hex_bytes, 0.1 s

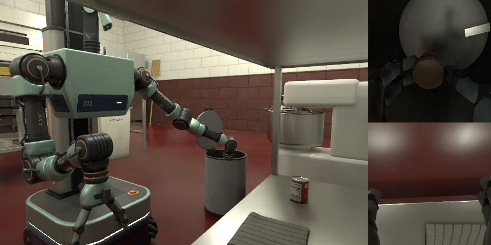R -218 356 583, 4 100 -3, 59 0 81, 126, tips 0 -75 146, 12 74 147, -12 74 147. L 240 492 1387, -11 98 14, 33 17 -93, 30, tips 0 24 145, 12 -22 146, -12 -23 147. Camera 676, 0 10 99, 100 0 0

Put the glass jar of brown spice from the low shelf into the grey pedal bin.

8008008008008008000008008008008008008008008008008428228AD7798A982AE1E800800800800800800800800800
